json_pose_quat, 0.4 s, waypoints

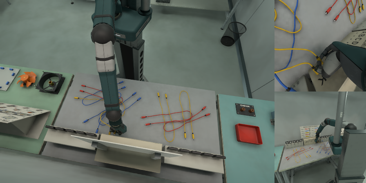R 618 321 42, 50 -39 -77, -28 77 -57, 1, tips 18 34 106, 19 55 108, 6 45 62. Base. Camera 683 533 943, -38 -22 -90, -48 88 -1
{"arm": {"position": [0.618, 0.321, 0.042], "rotation": [0.213, -0.215, 0.916, -0.264], "gripper": 0.001, "thumb": [0.018, 0.034, 0.106], "index": [0.019, 0.055, 0.108], "middle": [0.006, 0.045, 0.062]}, "base": [0.000, 0.000, 0.000]}

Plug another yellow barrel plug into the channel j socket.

{"arm": {"position": [0.627, 0.325, 0.042], "rotation": [0.185, -0.186, 0.927, -0.267], "gripper": 0.000, "thumb": [0.019, 0.040, 0.104], "index": [0.020, 0.048, 0.104]}}
